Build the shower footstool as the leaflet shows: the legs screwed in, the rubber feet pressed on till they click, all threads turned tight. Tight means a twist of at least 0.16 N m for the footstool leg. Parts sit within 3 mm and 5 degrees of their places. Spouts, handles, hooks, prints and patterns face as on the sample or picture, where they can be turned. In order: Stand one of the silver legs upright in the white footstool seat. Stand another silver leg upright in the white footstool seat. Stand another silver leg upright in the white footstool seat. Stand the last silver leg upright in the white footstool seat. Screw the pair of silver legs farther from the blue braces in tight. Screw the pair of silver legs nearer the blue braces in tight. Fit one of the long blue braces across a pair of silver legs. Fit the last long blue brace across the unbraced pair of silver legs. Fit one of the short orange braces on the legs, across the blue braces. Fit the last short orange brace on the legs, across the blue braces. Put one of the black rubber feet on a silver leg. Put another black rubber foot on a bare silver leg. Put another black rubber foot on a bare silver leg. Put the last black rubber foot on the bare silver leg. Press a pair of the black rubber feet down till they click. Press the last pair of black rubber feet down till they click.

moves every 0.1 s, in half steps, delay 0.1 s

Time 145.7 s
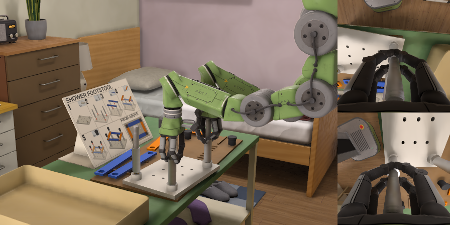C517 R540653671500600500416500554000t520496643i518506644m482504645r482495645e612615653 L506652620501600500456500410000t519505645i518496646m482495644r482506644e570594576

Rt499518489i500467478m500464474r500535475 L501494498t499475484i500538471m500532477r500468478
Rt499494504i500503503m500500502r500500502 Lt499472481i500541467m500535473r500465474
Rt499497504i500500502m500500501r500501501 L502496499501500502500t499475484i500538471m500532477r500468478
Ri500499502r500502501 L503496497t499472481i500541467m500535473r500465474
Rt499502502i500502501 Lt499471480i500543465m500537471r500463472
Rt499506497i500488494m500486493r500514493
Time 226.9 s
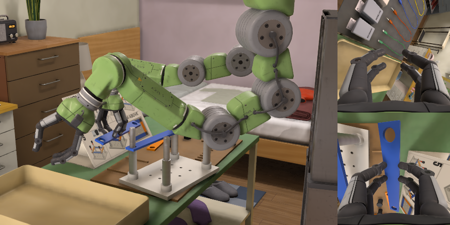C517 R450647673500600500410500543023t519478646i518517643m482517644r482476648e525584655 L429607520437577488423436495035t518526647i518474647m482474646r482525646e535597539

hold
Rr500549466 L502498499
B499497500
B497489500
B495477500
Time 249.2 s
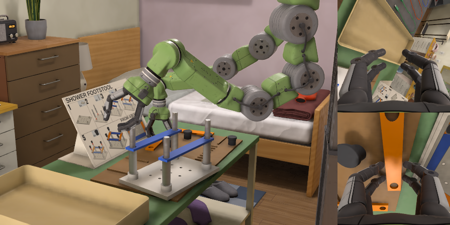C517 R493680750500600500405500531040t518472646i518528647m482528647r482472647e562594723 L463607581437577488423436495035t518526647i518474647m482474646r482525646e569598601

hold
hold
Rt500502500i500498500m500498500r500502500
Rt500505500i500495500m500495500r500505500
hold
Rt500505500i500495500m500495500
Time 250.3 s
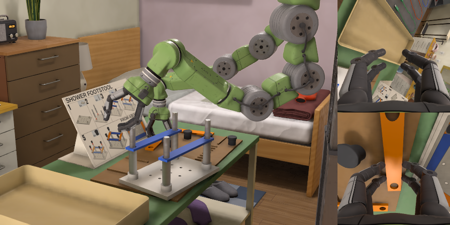C517 R493680750500600501405500531034t518475647i518525647m482525647r482475647e562594723 L463607581437577488423436495035t518526647i518474647m482474646r482525646e568598601

R504494499m500454473r500546474
R504482499i500454473r500545474
R507466498t500527485i500460475m500459475r500542475
R502438499500496500500t500528485i500459475r500543474
R506420493500488500500
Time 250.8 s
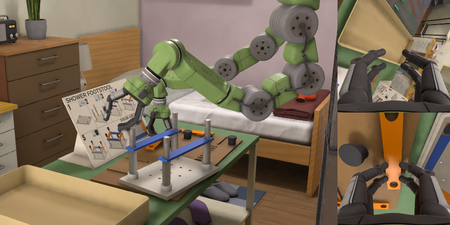C517 R493678750500600500405500531022t518482645i518519645m482520645r482479645e564595723 L463607581437577488423436495035t518526647i518474647m482474646r482525646e568598601

R507408489500480500500
R507400488500474500500
R506396485500470500500
R507394483499468498500
R507394481499466498500
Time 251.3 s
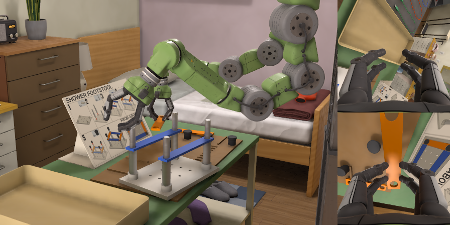C517 R494653747499600501401499513022t518482645i518519645m482520645r482479645e568595720 L463607581437577488423436495035t518526647i518474647m482474646r482525646e569598601

R511400474499464498500
R516408463501464498500
R522420450501464498500
R525434436500462500500
R531454423499462498500
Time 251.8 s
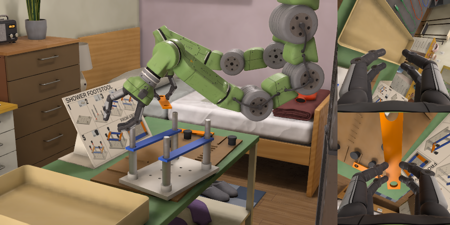C517 R497628739499600501402499481022t518482645i518520645m482520645r482479645e569587717 L463607581437577488423436495035t518526647i518474647m482474646r482525646e569598601

R534470412499464498500
R538484405499464498500
R539492401499466498500
R539496401501466498500
R539498401500466500500
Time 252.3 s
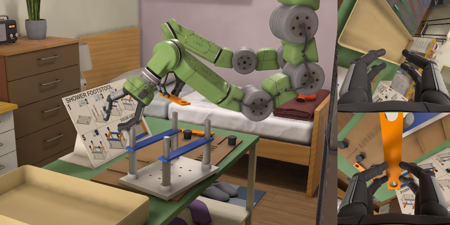C517 R506621716500600501413500450022t518482645i518520645m482520645r482479645e578584706 L463607581437577488423436495035t518526647i518474647m482474646r482525646e568598601

R541500401498466499500
R540502403499468498500
R536508412499472498500
R528514425498476499500
R519516451498482499500
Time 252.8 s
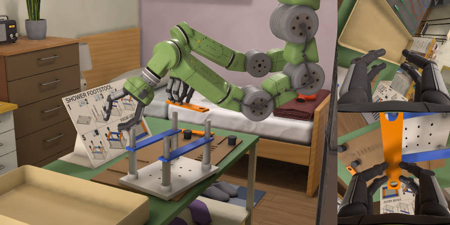C517 R515621690500600501432501427022t518482645i518520645m482520645r482479645e588586697 L463607581437577488423436495035t518526647i518474647m482474646r482525646e568598601

R513514474
R506510491498496499500
hold
hold
hold
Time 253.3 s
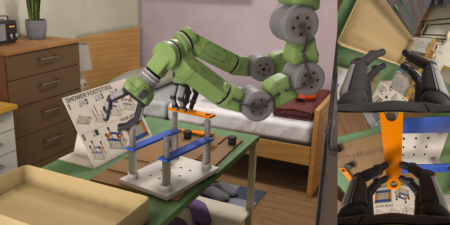C517 R518625682500600500439500421022t518482645i518520645m482520645r482479645e589588695 L463607581437577488423436495035t518526647i518474647m482474646r482525646e568598601

R503500503
R503504503
R503508505
R503512505e500502500
R501516504e502504501
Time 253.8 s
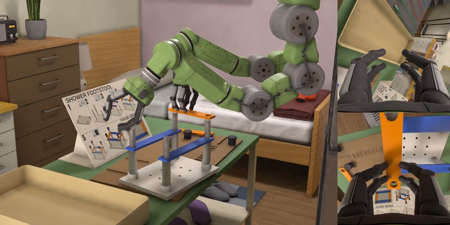C517 R518626683500600500438500421022t518482645i518520645m482520645r482479645e590589695 L463607581437577488423436495035t518526647i518474647m482474646r482525646e568598601

R503522503502500501500e504508501
R503530503e506512502
R504536501e508514502
R502542501
R502544501
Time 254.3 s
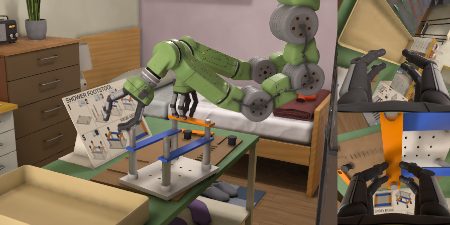C517 R518634683500600501438501421022t519482645i518520645m482520645r482479645e591591696 L463607581437577488423436495035t518526647i518474647m482474646r482525646e568598601

R503544503
R503542503
R504532501
R504520501
hold
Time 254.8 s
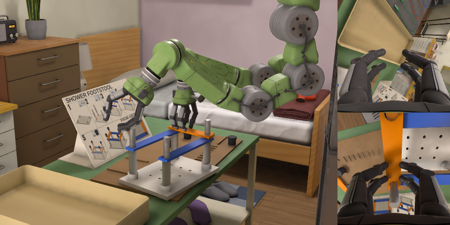C517 R518645683500600501438501421022t519482645i518520645m482520645r482479645e592598696 L463607581437577488423436495035t518526647i518474647m482474646r482525646e568598601

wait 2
Rt500525487i500462478m500462478r500539478
Rt500512495i500479491m500478491r500523490
Rt500496501i500500499m500500499r500502500
Rt500490502i500509501m500509501r500493501
Rt500488502i500510501m500510501r500492501
Rt500492501i500510502m500510502r500492501
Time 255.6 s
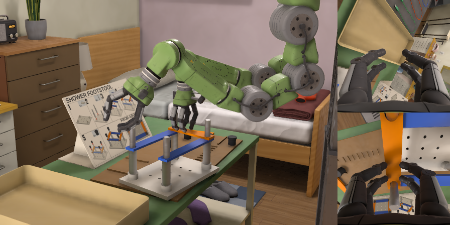C517 R518645683500600501438501421030t519476646i518523645m482523645r482477646e593598696 L463607581437577488423436495035t518526647i518474647m482474646r482525646e568598601

R502500501i500504501m500504501r500496500
Rt500501500r500499500
R502494501i500499500m500499500
R504482501
R511468505
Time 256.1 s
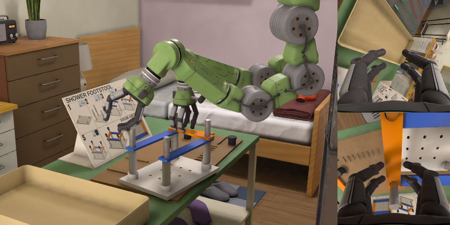C517 R518644683500600501438501421041t519472646i518529647m482529647r482471646e593598696 L463607581437577488423436495035t518526647i518474647m482474646r482525646e568598601

R522456512
R540460527500498500500
R560476547499496498500
R569498566499494498500
R565516582499492498500
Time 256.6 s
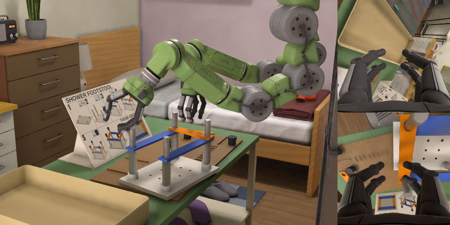C517 R527636690500600500440500420040t519472646i518528647m482528647r482471646e600595698 L463607581437577488423436495035t518526647i518474647m482474646r482525646e568598601

R552528592501492498500
R536534599501494498500
R524538604501494496500
R518540604501494496500
R511540604501494498500e494504513
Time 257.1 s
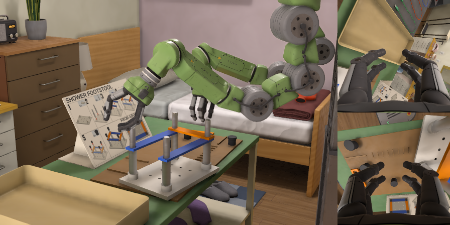C517 R538644716502600499445500416040t519472646i518528647m482528647r482471646e611598702 L463607581437577488423436495035t518526647i518474647m482474646r482525646e568598601

R511542604500494500500
R511540606500494500500
R513542607502492499500
R511542606502492499500
R510542604500494500500
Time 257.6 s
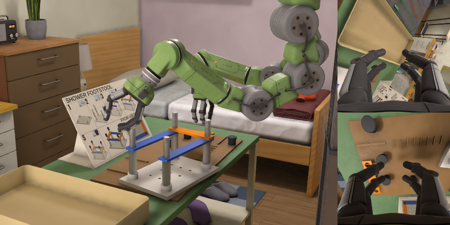C517 R541655743503600498451500413040t519472646i518528647m482528647r482471646e607599707 L463607581437577488423436495035t518526647i518474647m482474646r482525646e568598601

R510540602500494500500
R511538600502494499500
R509530583502496501500
R507522560502496501500
R505512535
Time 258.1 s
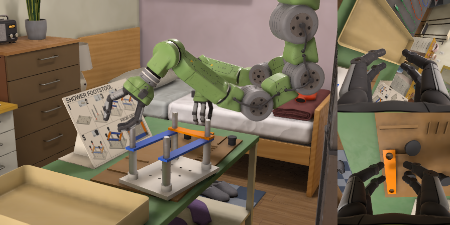C517 R543665768504600497455499411040t519472646i518528647m482528647r482471646e600601718 L463607581437577488423436495035t518526647i518474647m482474646r482525646e568598601

hold
hold
R501498498
hold
hold
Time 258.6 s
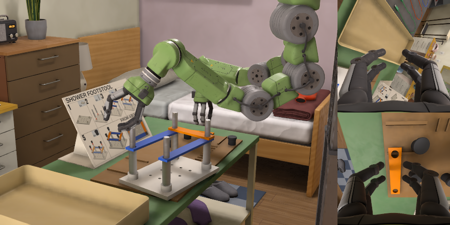C517 R543666771504600498456500410040t519472646i518528647m482528647r482471646e598601721 L463607581437577488423436495035t518526647i518474647m482474646r482525646e568598601

hold
R501500498
hold
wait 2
R501508498
R499518498
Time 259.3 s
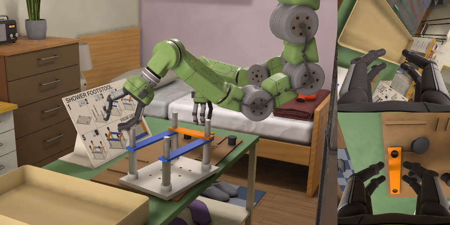C517 R543666770504600498456500410040t519472646i518528647m482528647r482471646e598601721 L463607581437577488423436495035t518526647i518474647m482474646r482525646e568598601

R499530498
R499538498
R501540498
R500534500
R502526499
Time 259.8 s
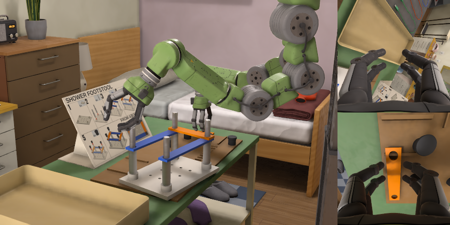C517 R542674770504600498456500410040t519472646i518528647m482528647r482471646e598603721 L463607581437577488423436495035t518526647i518474647m482474646r482525646e568598601

R502516499
hold
hold
R502500499
hold
hold
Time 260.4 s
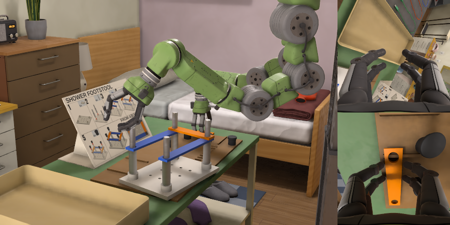C517 R542678770504600498456500410040t519472646i518528647m482528647r482471646e597604721 L463607581437577488423436495035t518526647i518474647m482474646r482525646e568598601

hold
Rt500504500i500495500m500495500r500504500
hold
Rt500504500i500495500m500495500r500504500
Rt500499500i500501500m500501500r500501500
Rt500513496i500481494m500482494r500518494
Rt500526489i500464483m500464483r500535484
Rt500535482i500453472m500453472r500546473
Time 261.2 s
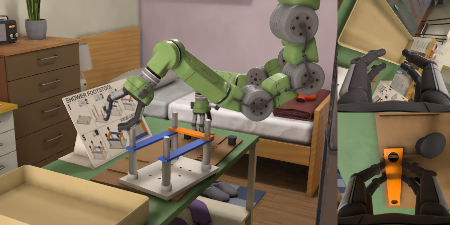C517 R542679770504600498456500410032t519476646i518524646m482524646r482476646e597604721 L463607581437577488423436495035t518526647i518474647m482474646r482525646e568598601

Rt500533483i500455473m500455473r500544474
R502500499t500525487i500462478m500461478r500539478
R502490499t500526487i500461477m500460477r500540477
R501472496t500527486i500460476m500460476r500541476
R498450491500502500500i500459475m500459475r500542475e501480496 Le498502499
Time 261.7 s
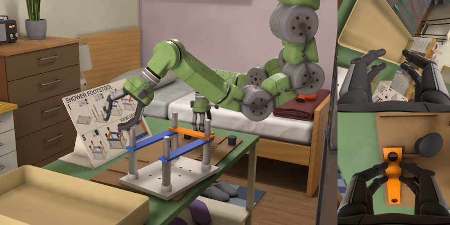C517 R542677770504600498456500410022t518481644i518519645m482519645r482479645e597604721 L463607581437577488423436495035t518526647i518474647m482474646r482525646e568598601

R492434477
R484428459500502500500
R476428442500502500500
R469428432500504500500
R466430427
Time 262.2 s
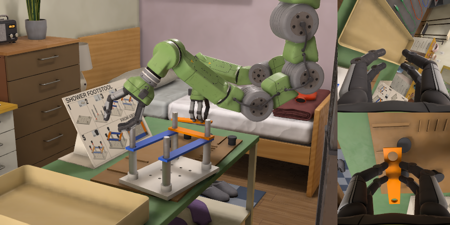C517 R538659760504600499454501411022t518481644i518519645m482519645r482479645e599599717 L463607581437577488423436495035t518526647i518474647m482474646r482525646e568598601

R466432425498504501500
R468432425
R469432423500504500500
R467432423500504500500
R467432423
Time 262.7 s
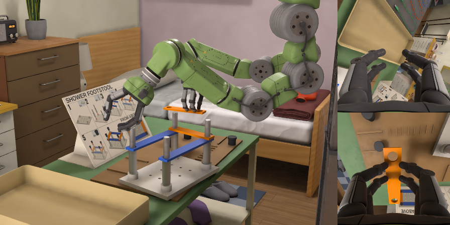C517 R528641740503600499451501413022t518481644i518519645m482519645r482479645e597594712 L463607581437577488423436495035t518526647i518474647m482474646r482525646e568598601

R467434421498502501500
R468440419498504499500
R469448415500504500500
R470456409499504502500
R471464405499504502500
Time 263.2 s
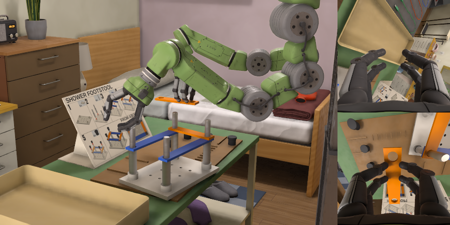C517 R519626718503600500448501414022t518481644i518519645m482519645r482479645e591586707 L463607581437577488423436495035t518526647i518474647m482474646r482525646e568598601

R472472404
R473482400498504499500
R475490398498504501500
R477496399499504502500
R477496399499504502500
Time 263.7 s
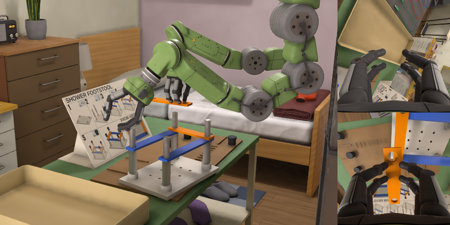C517 R511620691502600499445501416022t518481644i518519645m482519645r482479645e584583699 L463607581437577488423436495035t518526647i518474647m482474646r482525646e568598601

R477498399
R479498399499504502500
R479498399499504502500
R477498399
R477498399498502501500
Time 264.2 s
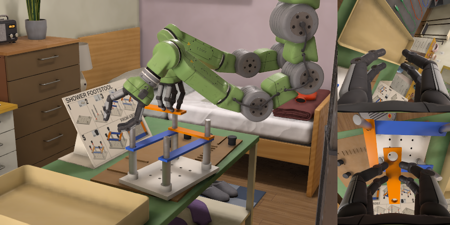C517 R504620664502600500442501418022t518481644i518519645m482519645r482479645e574583687 L463607581437577488423436495035t518526647i518474647m482474646r482525646e568598601

R477498399499504502500
R477498399499504504500
R477498401499504504500
R479502408
R482510419498502501500
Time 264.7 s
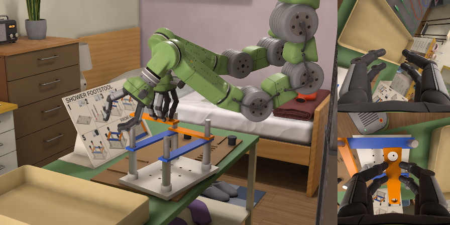C517 R498620636501600501440502420022t518481644i518519645m482519645r482479645e563581672 L463607581437577488423436495035t518526647i518474647m482474646r482525646e568598601

R487514441497502503500
R492514467497502503500
R499512489
R502504501
R501498502
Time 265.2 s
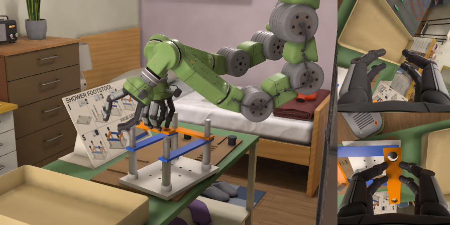C517 R495624624501600500439500421022t518481644i518519645m482519645r482479645e559577664 L463607581437577488423436495035t518526647i518474647m482474646r482525646e568598601

hold
hold
hold
hold
R505498505
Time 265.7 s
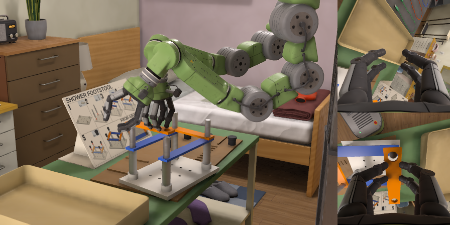C517 R495624624500600500439500421022t518481644i518519645m482519645r482479645e559577664 L463607581437577488423436495035t518526647i518474647m482474646r482525646e568598601

hold
hold
hold
hold
R504500501
R502504501502500501500
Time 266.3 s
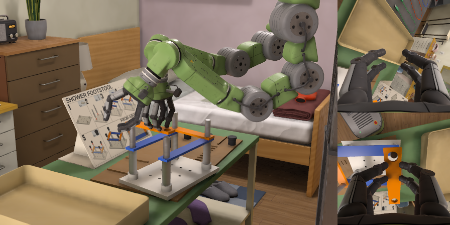C517 R495624624500600500439500421022t518481644i518519645m482519645r482479645e559578664 L463607581437577488423436495035t518526647i518474647m482474646r482525646e568598601

R502510501501502502500
R502514501
R504518501
R504520501501500502500
R504526501
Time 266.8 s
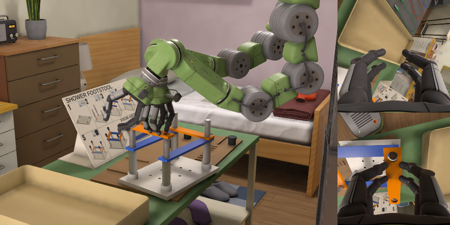C517 R494627624499600500438500422022t518481644i518519645m482519645r482479645e560579664 L463607581437577488423436495035t518526647i518474647m482474646r482525646e568598601

R503536503500500500500
R503542503
R503546503
R504546501
R503542503
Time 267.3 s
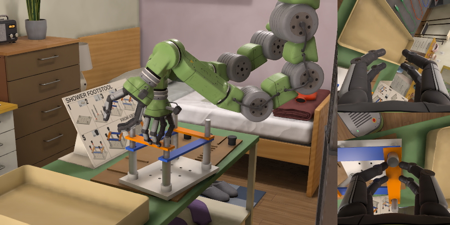C517 R494639624499600501438500422022t518481644i518519645m482519645r482479645e561582664 L463607581437577488423436495035t518526647i518474647m482474646r482525646e568598601

R503532503
R503520503
R504508501
hold
hold
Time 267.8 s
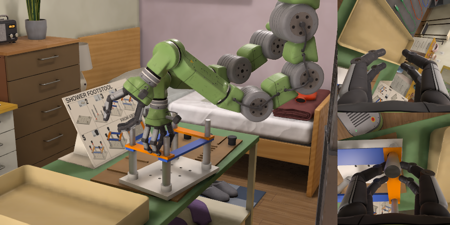C517 R494646624499600501438500422022t518481644i518519645m482519645r482479645e561584664 L463607581437577488423436495035t518526647i518474647m482474646r482525646e568598601

Ri500460476m500460475r500541476
Rt500519492i500470485m500470485r500532485
Rt500502499i500492497m500492497r500510497
Rt500489502i500510501m500510501r500492501
Rt500486503i500513502m500513502r500489502
Rt500485503i500515502m500515502r500488502
R503500503t500491501i500508501m500507501r500493501
Rt500499500i500502500r500498500
R503496503i500499500m500499500r500501500
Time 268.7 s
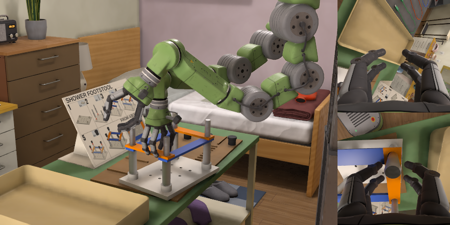C517 R494646624499600501438500422049t518467647i518532647m482532647r482468647e561584664 L463607581437577488423436495035t518526647i518474647m482474646r482525646e568598601

R503486503t500503500
R503476503
R499458510502496501500
R492444521504488501500
R483440539506480502500
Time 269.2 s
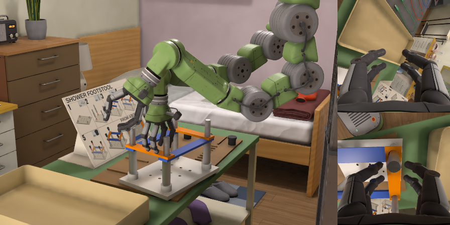C517 R494641625499600501439500421046t518469647i518531647m482531647r482469647e561583665 L463607581437577488423436495035t518526647i518474647m482474646r482525646e568598601

R479448555508472500500
R481458565508468500500
R486466569510464501500
R494470571511464499500
R502474571513464499500
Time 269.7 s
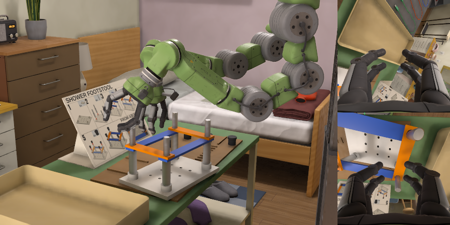C517 R489628639497600507461505408046t518469647i518531647m482531647r482469647e559581669 L463607581437577488423436495035t518526647i518474647m482474646r482525646e568598601

R510480571513462499500
R518484571513462497500
R528488572511464497500
R537492572512464495500
R544496574514464495500
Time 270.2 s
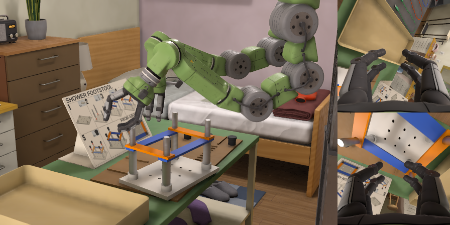C517 R491623658494599516494515401046t518469647i518531647m482531647r482469647e564583677 L463607581437577488423436495035t518526647i518474647m482474646r482525646e568598601

R549498573514464495500
R551500574514464493500
R553500572514464493500
R553502572515466491500
R553502572515466491500
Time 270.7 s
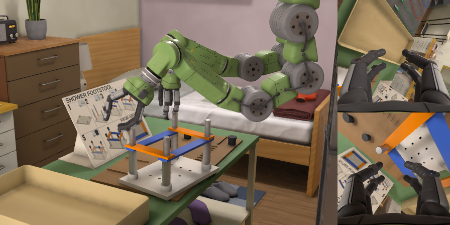C517 R502623675492597524524525406046t518469647i518531647m482531647r482469647e578587686 L463607581437577488423436495035t518526647i518474647m482474646r482525646e568598601

R553504572513464491500
R554506568513464491500
R555510566515466490500
R556516562515466490500e564500523 Le498502499
R556522561515466490500
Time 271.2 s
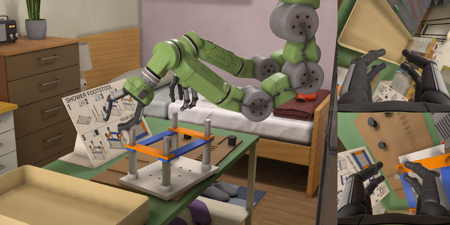C517 R516623694490594532554532422046t518469647i518531647m482531647r482469647e595590694 L463607581437577488423436495035t518526647i518474647m482474646r482525646e568598601

R557524557515466490500
R558530553516468488500
R561534551514468487500
R562538548514468485500
R562542546516468486500
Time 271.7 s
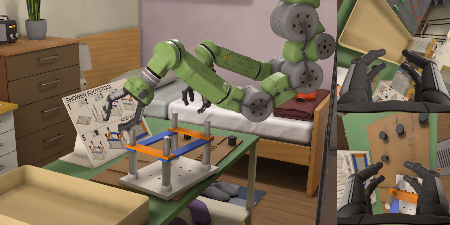C517 R530630710488591541578534448046t518469647i518531647m482531647r482469647e614593699 L463607581437577488423436495035t518526647i518474647m482474646r482525646e568598600

R561546543516468486500
R563546542514468485500e572524511 Le500498500
R563546542514468485500
R563548542514470485500
R563548542516470486500
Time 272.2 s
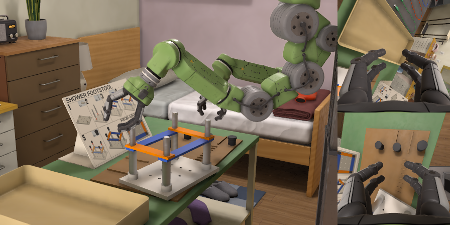C517 R548643723486586549595526482046t518469647i518531647m482531647r482469647e633597703 L463607581437577488423436495035t518526647i518474647m482474646r482525646e568598601

R563548542517470484500
R563546542515470483500
R561546541515470483500
R560546539515472483500
R557540536515474483500
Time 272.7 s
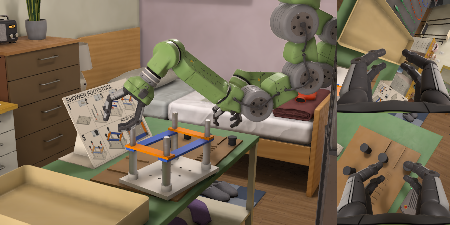C517 R565655734484581556599512512046t518469647i518531647m482531647r482469647e651596702 L463607581437577488423436495035t518526647i518474647m482474646r482525646e568598601

R545530526512480487500
R528520518508488492500
R514510510
hold
hold
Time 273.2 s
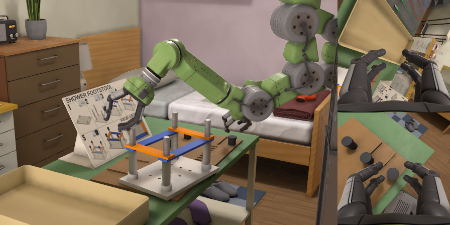C517 R574663740483578560596500527046t518469647i518531647m482531647r482469647e660596699 L463607581437577488423436495035t518526647i518474647m482474646r482525646e568598601

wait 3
R500500500
Re510544503
hold
Re512544501
Re512544501
hold
hold
R500508500e500512500 Le500498500
R499520502500498500500
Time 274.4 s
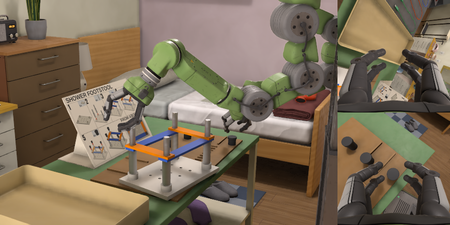C517 R574663740483578561596500527046t518469647i518531647m482531647r482469647e659596699 L463607581437577488423436495035t518526647i518474647m482474646r482525646e568598601

R496532507
R495540511
R495542511
R497536510
R500526508
